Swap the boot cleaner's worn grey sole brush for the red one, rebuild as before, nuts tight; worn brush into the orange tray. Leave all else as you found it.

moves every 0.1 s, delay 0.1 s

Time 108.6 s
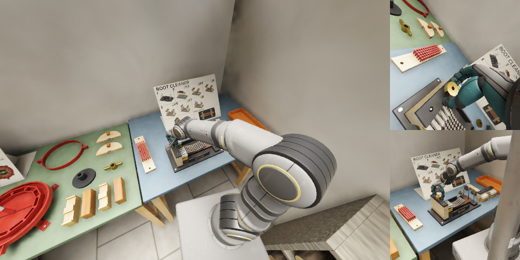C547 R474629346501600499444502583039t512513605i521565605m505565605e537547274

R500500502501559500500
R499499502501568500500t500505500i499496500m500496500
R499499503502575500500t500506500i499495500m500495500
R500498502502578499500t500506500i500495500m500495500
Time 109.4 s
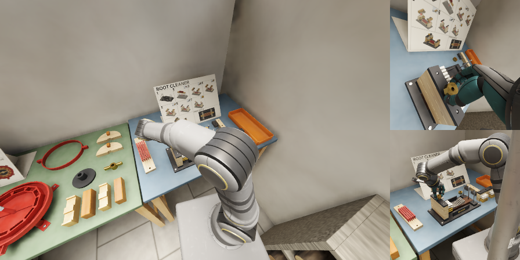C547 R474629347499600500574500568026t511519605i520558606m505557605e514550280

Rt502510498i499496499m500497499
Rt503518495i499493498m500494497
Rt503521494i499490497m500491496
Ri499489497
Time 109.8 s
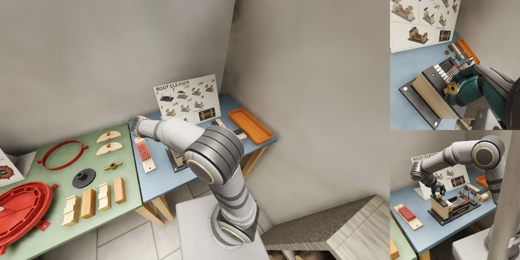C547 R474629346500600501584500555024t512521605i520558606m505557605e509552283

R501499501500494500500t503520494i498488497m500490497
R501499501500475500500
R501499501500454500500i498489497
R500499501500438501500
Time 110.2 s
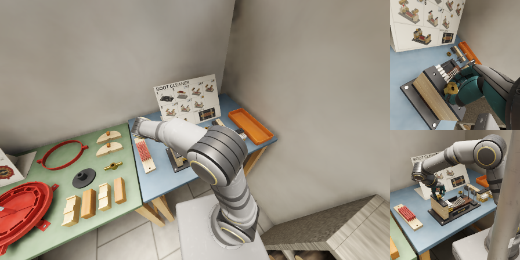C547 R474629346500600500577500564023t512521605i520557606m506556605e510552282

R500499501500430501500
R500499500500427501500
R500499500500428500500
R499499499501435500500
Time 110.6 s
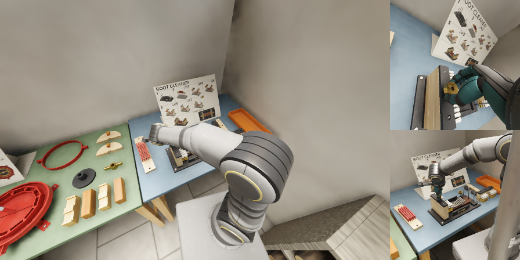C547 R474629346500600499515501599023t512521605i520557606m506556605e524547275

R499499499501443501500
R499499499501450501500
R499499500501453501500
R499499500501455501500e513502512
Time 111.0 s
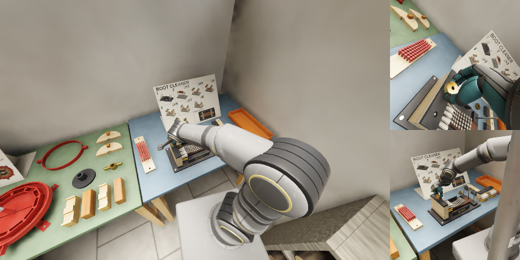C547 R474629346500600499455501589023t512522604i520558606m506557606e533547271

R500499500500455501500
R500500499499453501500
R500500499499449500500
R499498499500444501500
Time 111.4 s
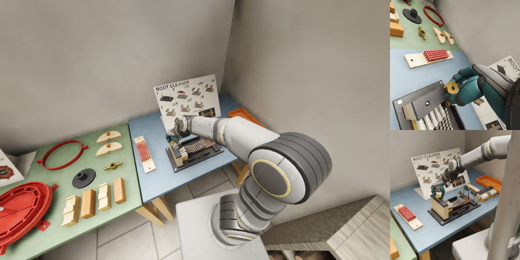C547 R474629346502600499419502559023t512523604i520558606m506557606e536547274

R498497500501437502500t502517494i498486496m499489495
R497496500502431504500
R497497500501428504500
R498498499499426503500e444533545
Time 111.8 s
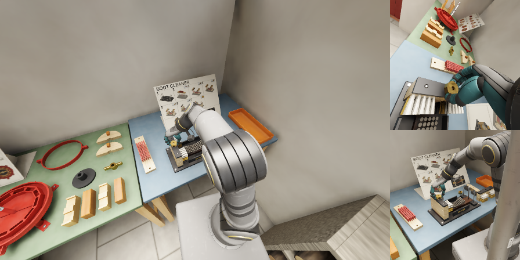C547 R474629346503600501400503497023t512522604i520558606m505557605e516549278

R499498499498426501500
R500499499498425501500
R501499498498426500500t502520494i498489497m500492497
R501499498498426500500e491524533
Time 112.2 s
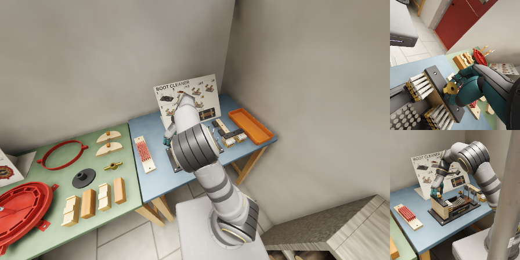C547 R474629346501600501432501427022t513521604i520557605m505555604e501559291

R501500499499427500500e500518530
R501499500499432500500e507512525
R501497500499451501500
R501496500500471501500e507502509
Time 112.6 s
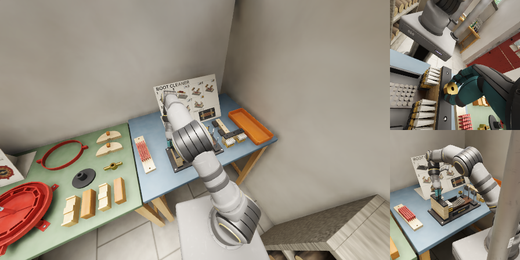C547 R474629346501600500501500400023t512521604i520557605m504555604e499566301

R501495500e506499505
R501495500e506498503
Re504498502
hold
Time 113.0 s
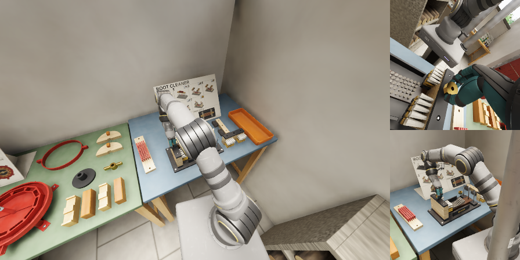C547 R474627346500600500518500402023t512521604i520557605m504555604e501566303

Rt501520494m501493498
hold
hold
R501496500500511500500e508497502
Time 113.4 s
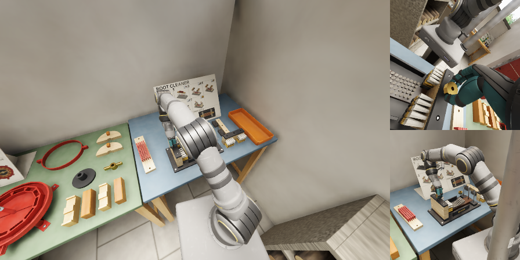C547 R474627346500600500518500402023t512521604i520557605m505556605e502566303

R501492500500523500500e513493501
R501490500500537500500e518488497
R500489500500544500500e518484493
R496488500499543500500
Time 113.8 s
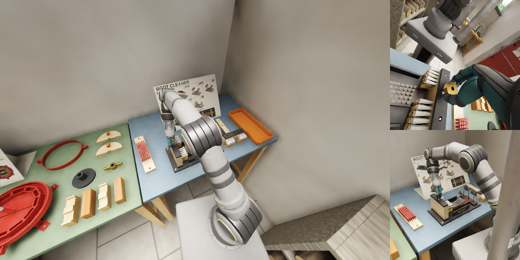C547 R474625346500600501494501400023t511521604i520557605m506556605e504564303

R492488500499539500500
R489492500499541500500
R487498500500547500500
R486503500500554500500
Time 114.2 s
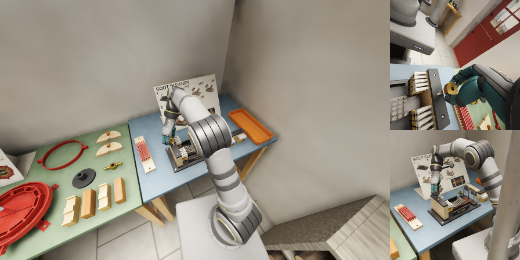C547 R471623346501600500451500413023t511521604i520557605m506556605e509560300

R484507500500557501500
R483509499500559501500
R482511499500559501500
R482512499499559500500
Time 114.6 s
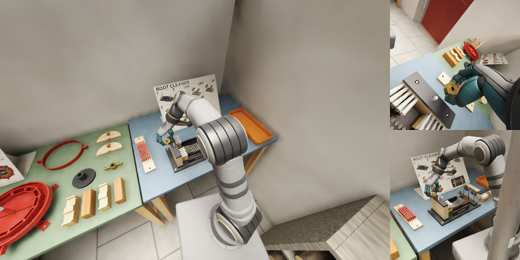C547 R466625346501600500414501449023t511521604i520557605m506556605e514554293

R482512499500559500500
R483513499500559500500
R484513499500558500500
R486512499501555500500
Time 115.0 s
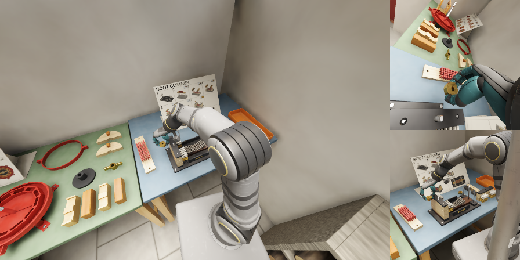C547 R460629346501600499401502517023t511521604i520557605m506556605e519550283

R487512500501550500500
R488511500502546501500e493499485
R488510500502543501500e484501485
R488510499501542501500e474504481
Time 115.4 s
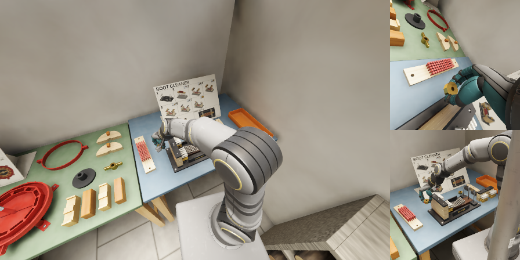C547 R457633345502600498421502561023t511521604i520557605m506556605e521548278

R487515500502537501500e464508480
R486525501502527501500
R487538502503517501500
R491549502t503520495m499492497
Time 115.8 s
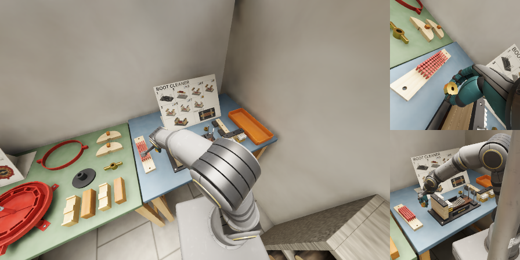C547 R453639345500600499453501588023t511521604i520557605m506556605e512550273

R496552501
R500548501500501500500
R501538500
R501528500
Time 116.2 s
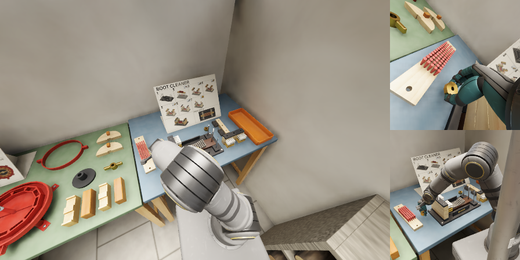C547 R451653345500600500457500590023t512521605i520557606m505556605e499555274

R501518500
hold
hold
hold
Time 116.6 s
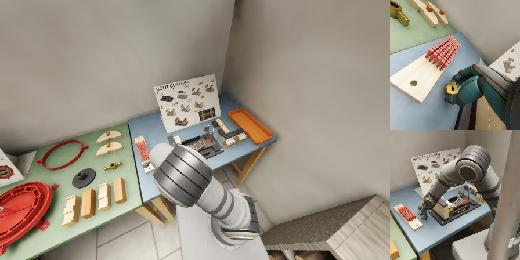C547 R451660345500600500457500590023t512521605i520557606m505556605e495558276

hold
Rt502515496i499491497m500494498
Rt500505499i500497499m500498499
Rt500499500i500501500m500501500
Rt500499500m500501500
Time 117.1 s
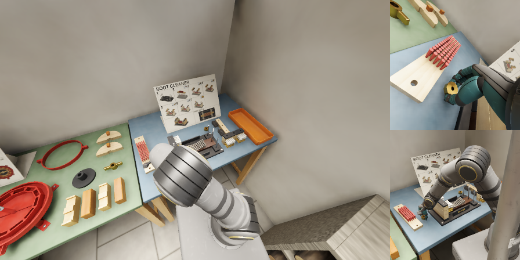C547 R451660345500600500457500590023t512521605i520558605m504556605e495558276

Rt500498500i499502500m500502500
Rt500498500i500502500m500502500
Rt500494500i500505500m500506500
Rt501491500i500509500m500510500
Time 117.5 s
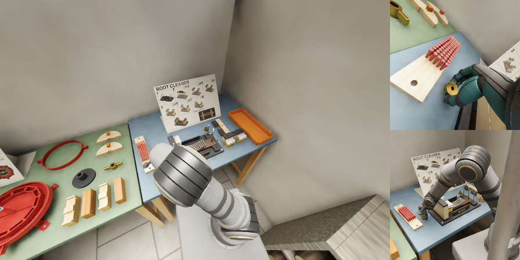C547 R451660345500600500457500590029t512518605i520560606m504559605e495558276

Rm501508500
Rm501505500
Rt500499500
hold
hold
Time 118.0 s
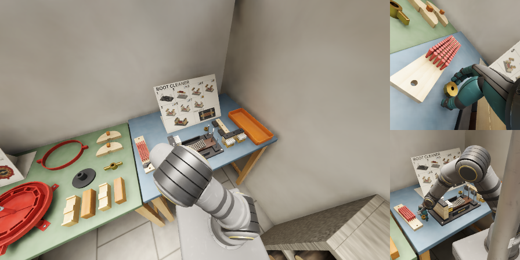C547 R451660345500600500457500590046t513510605i520569606m505568605e495558276

hold
R501498501
R501489501
R501478501
R501465500
R501456500
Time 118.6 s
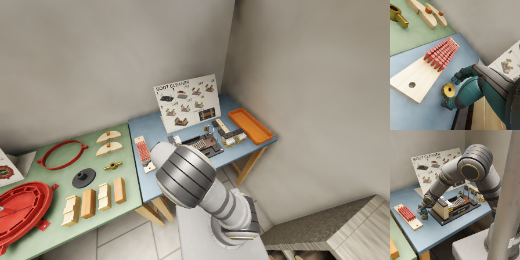C547 R451658345500600500457500590046t513510605i520569606m505568605e497557275

R502450500
R505448501500499500500t500501500
R509452501500492500500i500499500m500499500
R514457501500484500500
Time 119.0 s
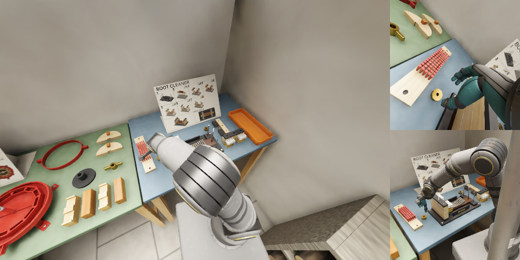C547 R451642345499600500456500590045t513510605i520569606m505568605e505552272

R516466501499473499500
R517473502499466499500
R518477502500460500500
R519478502500456501500
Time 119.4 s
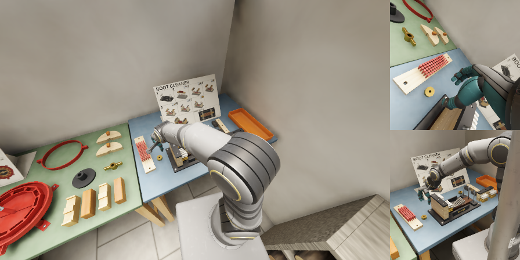C547 R456632345501600499434502575044t513511605i520568606m505567605e519548275

R520478502501452502500
R522478502501448502500
R523479503501445502500
R524483503501443502500
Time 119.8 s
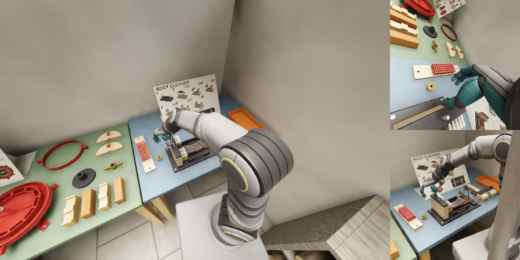C547 R462626345501600499409502542044t513511605i520568606m505567605e524548277

R524488503500443502500
R523497502500447501500
R522506502500454500500
R518520501499468500500
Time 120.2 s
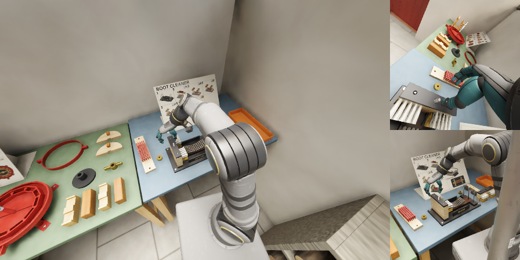C547 R469622346500600500403500478044t513511605i520568606m505567605e518550283

R514532501
R509541501499492500500
R505544501
R502537500
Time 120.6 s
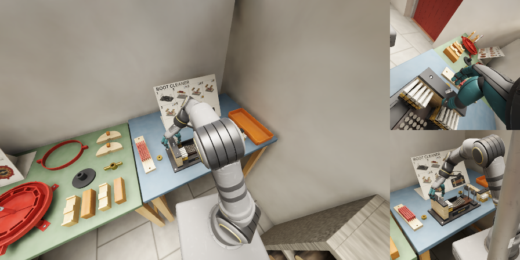C547 R473630346500600500409500458044t513511605i520568606m505567605e512553290

R502528500
R501520500
R501515500t500502500i500497500m500497500
R501514501t500504500i500495500m500495500
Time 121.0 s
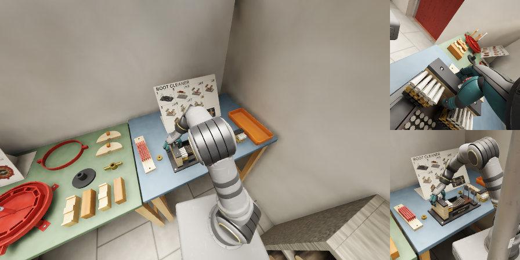C547 R474640346500600499410500457044t513511605i520568606m505567605e509556293

R501512500i500495500m500495500
R501509500t500505500i500494500m500495500
Rt500505499i500494499m500495500
Rt500505499i500494499m500495500
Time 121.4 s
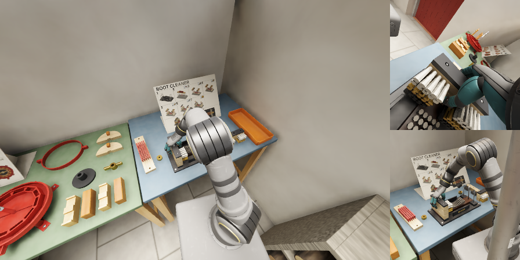C547 R474644346500600499410500457033t513516605i520561606m505561605e508557295

Rt500505500i500495500m500495500
Rt500499500i500501500m500499500
Rt501510498i499497499m500496498
Rt502520494i499491497m500491496
Rt502526491i499487496m499488495
hold
Ri498487496m499487495
R500498501
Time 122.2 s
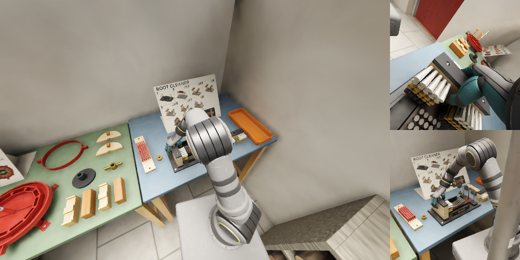C547 R474644346500600499410500457024t513521604i520558605m505558605e508557295

R500492501
R500485501e501496493
R500474500
R501465500
R501456500
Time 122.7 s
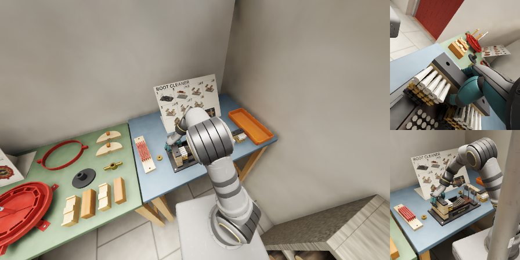C547 R474642346500600500410500457024t513521604i519558605m505558605e508556294

R501453500
R501453500
R501457500
R501469500
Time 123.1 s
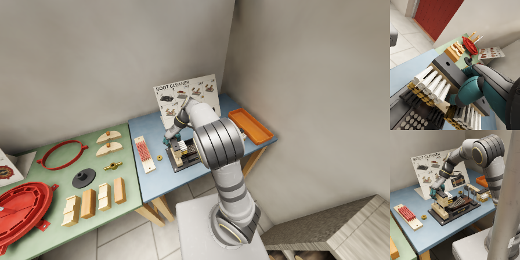C547 R474630346500600500410500457024t513521604i519558605m505558605e512553290

hold
hold
hold
hold
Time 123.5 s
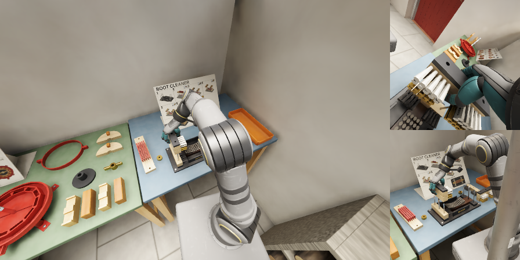C547 R474621346500600500410500457024t513521604i519558605m505558605e515552288

hold
R496489502
R490481503
R476483507
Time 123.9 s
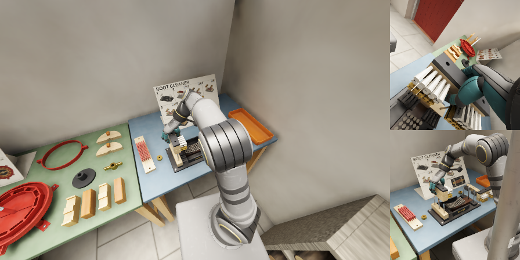C547 R474621346500600500410500457024t513521604i519558605m505558605e515552288

R462494510
R449510516500500499500
R443522521e460528525
R445530531
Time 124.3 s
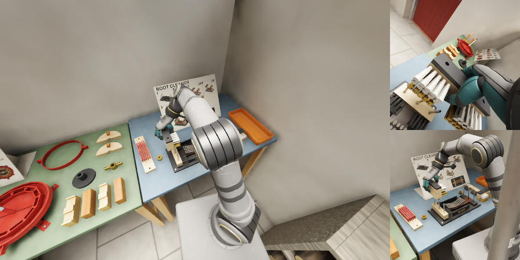C547 R464618349501600500410500457024t513521604i519558605m505557605e510555291

R452534541501499500500
R463536551
R473537557
R482542553
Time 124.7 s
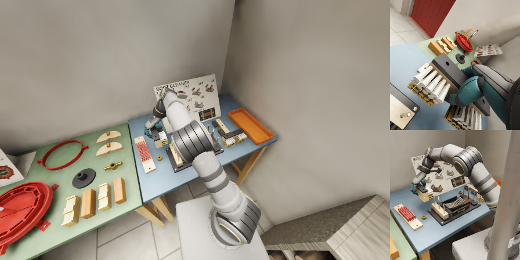C547 R448628360502600500410502456024t513521604i519558605m505558605e498568303

R488546544
R493551530
R496552519
R499547510
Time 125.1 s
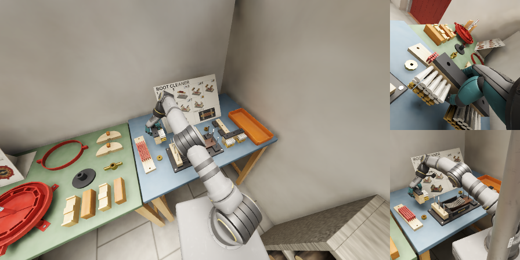C547 R443642374502600500410502456024t513521604i519558605m505558605e496588317

R500539505
R501529502500500500500
R501520501
hold
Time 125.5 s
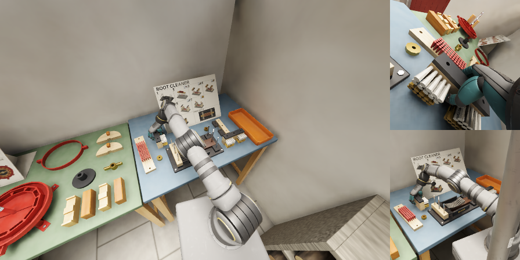C547 R442654376501600500410501456024t513521604i519558605m505558605e496596321

R501504500
R501500500
hold
hold
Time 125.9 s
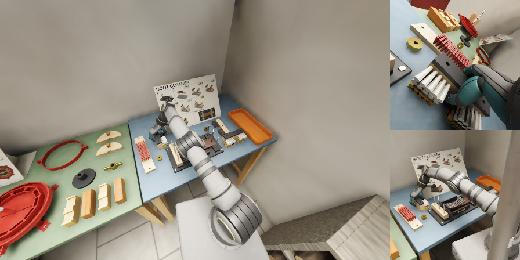C547 R442659377501600500410501456025t513520604i520558605m505558605e496598321

R501500500t501519494i500490498m500490497
Rt500507498i500497499m500497499
Rt500499500i500501500m500501500
Rt500499500i499501500m500501500
Rt500499500i500502500m500502500
Rt500498500i500502500m500502500
Rt500494500i500506500m500506500
Rt500492500i500508500m500507500
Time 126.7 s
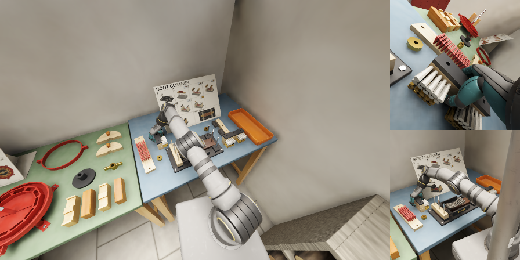C547 R442659377502600500410501456031t513517604i519561605m505561605e496598321

Rt500494500i500505500
Rt500497500m500503500
hold
Ri500501500
R501497500
R501488500
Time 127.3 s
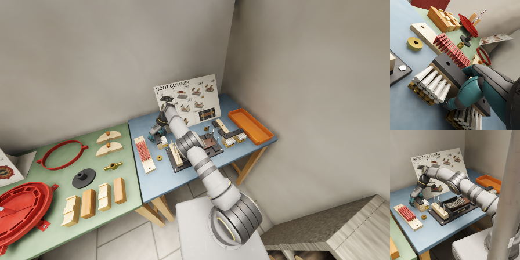C547 R442659377502600500410501456044t512511604i519567605m505567605e496598321

R501475500
R501461500
R501451500t500501500
R503446498
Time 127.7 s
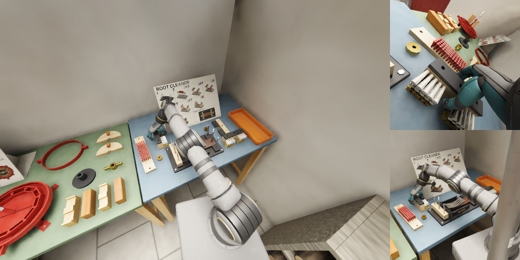C547 R442653377502600500410501456045t512510604i519568605m505567605e496596321

R506445495e502477492
R515448486498500499500
R525454477496500498500
R538465465493501497500
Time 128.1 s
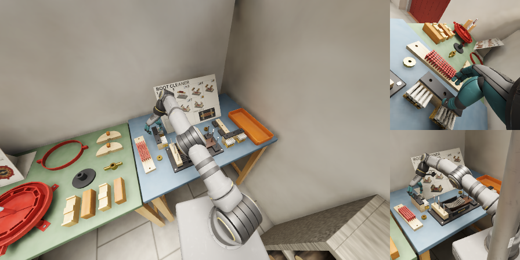C547 R444637376502600500410502456044t512511604i519568605m505567605e497589319

R549477455491501496500
R556486447489501496500
R559492445489500496500
R554500449489500496500e518463466
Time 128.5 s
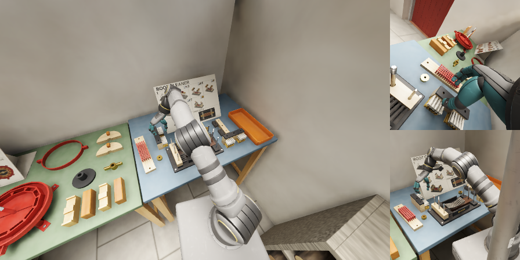C547 R454629366504600494410501457044t512511604i519568605m505567605e500571308

R546510457491500496500
R531524470493500497500
R518536483
R508545493
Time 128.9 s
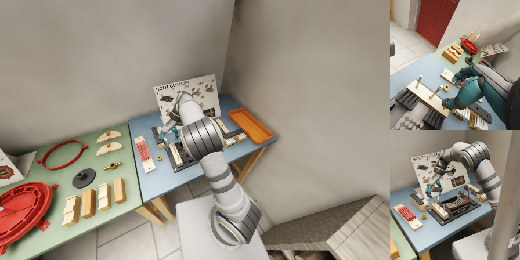C547 R471630350508598483409500458044t512511604i519568605m505567605e505561299

R503548498
R502540500
R501529500
R501521500
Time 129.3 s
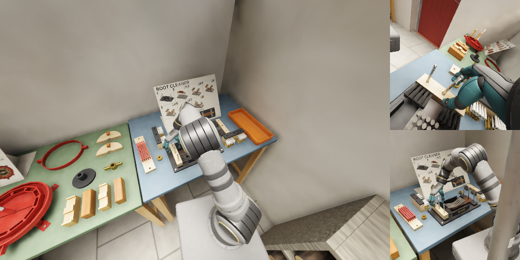C547 R473643348509598481410500457044t512511604i519568605m505567605e503564302

R501516500t500503500i501497500m500497500
R501515500t500505500i501495500m500495500
R501513500
R500509500t500504500i500496500m500495500
